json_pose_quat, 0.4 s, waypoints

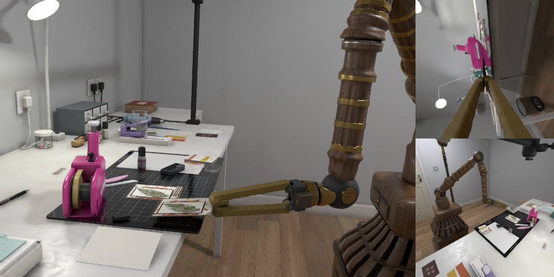R 723 600 790, 93 35 -8, -9 0 -100, 0. Camera 626 1503 1160, 14 -96 -22, -99 -15 5
{"arm": {"position": [0.723, 0.600, 0.790], "rotation": [0.562, -0.599, 0.427, -0.378], "gripper": 0.000}}

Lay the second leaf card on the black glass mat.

{"arm": {"position": [0.715, 0.591, 0.776], "gripper": 0.040}}
